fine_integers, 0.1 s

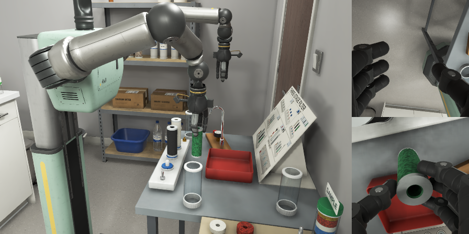R 456 53 997, 1 6 -100, 11 99 6, 34, tips 0 -23 144, 23 17 145, 0 29 147, -23 17 145. L 524 549 1103, 0 -1 -100, 11 -99 1, 52, tips 0 36 145, 23 -33 147, 0 -34 146, -23 -34 146. Base. Camera 572 -973 1429, -18 92 -34, 98 19 0
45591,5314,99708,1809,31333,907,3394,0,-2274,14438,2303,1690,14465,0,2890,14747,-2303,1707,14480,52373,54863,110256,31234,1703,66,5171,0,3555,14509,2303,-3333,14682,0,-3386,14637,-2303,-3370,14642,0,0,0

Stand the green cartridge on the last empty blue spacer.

45572,5098,100322,1812,31330,911,1937,0,-906,14005,2303,1566,14458,0,1093,14314,-2303,1443,14391,52360,54856,110258,31234,1702,67,5190,0,3607,14511,2303,-3366,14687,0,-3416,14615,-2303,-3345,14650,3,-9,-4
